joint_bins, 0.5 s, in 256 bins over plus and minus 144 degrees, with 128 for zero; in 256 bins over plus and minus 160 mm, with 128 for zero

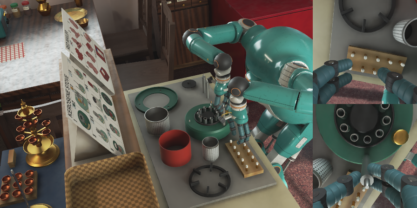R joints 132 19 -70 90 102 -95 -108, 369 148 171, 1 0 -100, -87 -49 -1, 8, tips 0 -13 145, 12 11 146, -12 13 146. L joints 144 109 -99 120 -70 96 -42, 400 370 200, -1 0 -100, 14 -99 0, 35, tips 0 27 145, 12 -26 146, -12 -26 147. Torso joints 358. Base. Camera 892 1426 1245, -14 -79 -60, -96 26 -11

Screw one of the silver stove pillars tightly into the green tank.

131 129 124 128 131 131 180 0 128 128 128 128 128 128 128 128 128 128 128 128 128 128 128 128 71 128 128 128 128 128 128 128 128 128 128 128 128 128
